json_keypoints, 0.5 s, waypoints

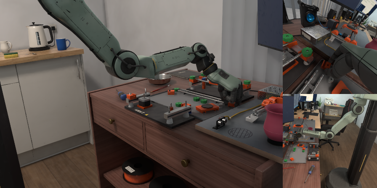R 775 -127 28, 25 7 -97, 26 -96 0, 11, tips 20 35 149, 21 77 150, 8 53 82, -13 48 73. Base. Camera -92 -809 412, 50 81 -30, 84 -54 -6
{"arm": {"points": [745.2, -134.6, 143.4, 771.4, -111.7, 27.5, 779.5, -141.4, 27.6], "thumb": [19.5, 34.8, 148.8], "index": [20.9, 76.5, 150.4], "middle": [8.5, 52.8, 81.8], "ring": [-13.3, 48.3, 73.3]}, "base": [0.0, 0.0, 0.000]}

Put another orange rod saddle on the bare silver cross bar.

{"arm": {"points": [672.9, -127.9, 182.5, 699.6, -110.1, 66.5, 704.9, -129.4, 66.4], "thumb": [21.4, 52.0, 143.7], "index": [23.8, 59.5, 144.3], "middle": [8.5, 53.9, 76.4], "ring": [-13.3, 50.4, 68.5]}, "base": [0.0, 0.0, 0.001]}
